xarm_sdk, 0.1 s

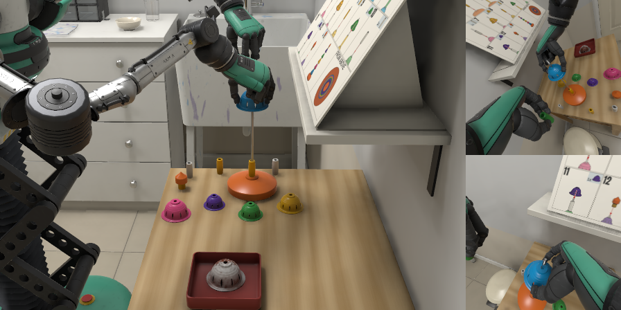R 588 6 234, 1 43 -90, 100 -1 0, 34, tips 16 13 125, 15 78 125, 7 45 63, -10 43 56, -22 42 51. L 561 165 263, 1 0 -100, -64 77 -1, 8, tips 15 -34 123, 24 -57 126, 6 -57 125, -10 -43 56, -22 -42 51. Base. Camera 590 -1102 653, -4 89 -45, 100 4 -1
right.set_servo_cartesian([588.3, 5.9, 234.0, 179.9, -25.6, 89.5])
right.set_gripper_position(297)
right.move_thumb(15.9, 12.6, 124.6)
right.move_index(14.7, 77.5, 125.5)
right.move_middle(6.7, 44.8, 62.6)
right.move_ring(-10.2, 42.9, 56.1)
right.move_little(-21.9, 41.5, 51.1)
left.set_servo_cartesian([560.9, 164.9, 262.9, -179.7, 0.3, -140.5])
left.set_gripper_position(73)
left.move_thumb(15.2, -33.5, 123.5)
left.move_index(24.1, -56.7, 125.7)
left.move_middle(5.6, -56.9, 124.7)
left.move_ring(-10.5, -43.0, 55.8)
left.move_little(-22.0, -41.5, 50.8)
base.move(0.0, 0.0, 0.0)

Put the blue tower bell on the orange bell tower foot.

right.set_servo_cartesian([588.5, 5.1, 195.5, 179.9, -25.7, 89.4])
right.set_gripper_position(165)
right.move_thumb(16.9, 25.4, 123.4)
right.move_index(16.0, 65.5, 123.3)
right.move_middle(6.8, 44.9, 62.6)
right.move_ring(-10.6, 42.4, 55.7)
right.move_little(-21.2, 40.7, 51.6)
left.set_servo_cartesian([566.2, 131.2, 283.0, -179.7, 0.5, -131.8])
left.set_gripper_position(0)
left.move_thumb(16.7, -39.2, 122.5)
left.move_index(22.9, -52.0, 123.9)
left.move_middle(6.1, -55.2, 124.0)
left.move_ring(-10.7, -43.3, 55.6)
left.move_little(-21.5, -41.5, 50.7)
base.move(0.0, 0.1, 0.0)
